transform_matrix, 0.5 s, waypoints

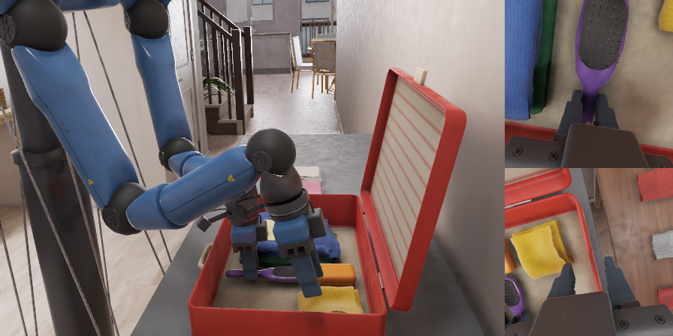R 585 -290 161, 27 3 -96, 8 -100 -1, 42. L 421 -82 33, 8 2 -100, 16 -99 0, 21. Base. Camera 673 -925 574, -26 91 -32, 96 26 -4
right matrix: 0.958 0.078 0.275 0.585 0.074 -0.997 0.026 -0.290 0.276 -0.005 -0.961 0.161; gripper: 0.042
left matrix: 0.983 0.164 0.084 0.421 0.163 -0.986 0.018 -0.082 0.086 -0.004 -0.996 0.033; gripper: 0.021
base: 0.000 0.000 0.000

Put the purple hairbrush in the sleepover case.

right matrix: 0.958 0.087 0.272 0.584 0.085 -0.996 0.020 -0.290 0.272 0.004 -0.962 0.162
left matrix: 0.983 0.164 0.085 0.421 0.163 -0.987 0.019 -0.082 0.087 -0.004 -0.996 0.025; gripper: 0.014
